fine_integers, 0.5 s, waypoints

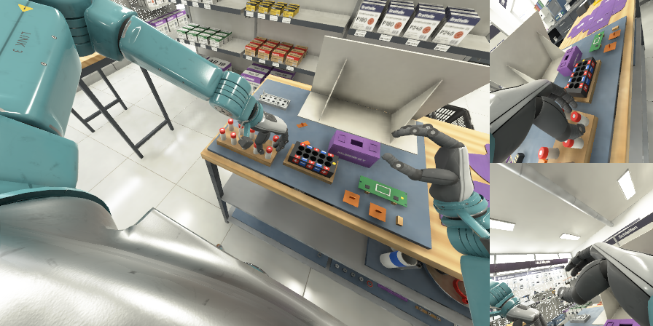R 473 -125 217, 1 100 0, 77 -1 64, 34, tips 15 22 124, 24 71 126, 6 71 125. L 464 125 77, 0 0 -100, -77 64 0, 34, tips 15 -22 124, 24 -71 125, 7 -71 125. Base. Camera 137 34 477, 50 27 -82, 47 -88 0
47297,-12516,21738,-8013,-17017,-17083,3388,1526,2217,12407,2365,7130,12560,606,7080,12484,46439,12471,7661,-13255,28455,-67,3411,1525,-2234,12401,2384,-7140,12486,656,-7149,12482,0,0,0

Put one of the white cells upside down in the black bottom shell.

47221,-12580,21825,-8137,-16989,-17042,3436,1537,2162,12409,2362,7159,12490,604,7100,12490,46354,12445,7635,-13409,28367,32,2253,1536,-2792,12402,2383,-6611,12487,654,-6428,12483,4,6,-4
